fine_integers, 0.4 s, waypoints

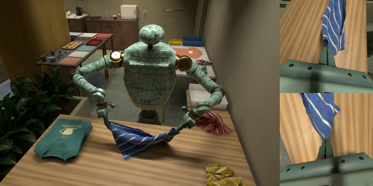R 390 -238 969, 16 23 -96, 99 0 17, 2. L 409 224 994, 16 -62 -77, -98 1 -21, 2. Base. Camera 1337 131 1801, -85 -13 -51, -15 99 0
38975,-23788,96878,-21448,-21976,-4316,194,40853,22398,99439,18212,-19726,8608,193,0,0,0

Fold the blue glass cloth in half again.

33973,-23458,92146,-21345,-21505,-2559,34,35876,22109,95827,18564,-19519,7226,0,-11,9,-1
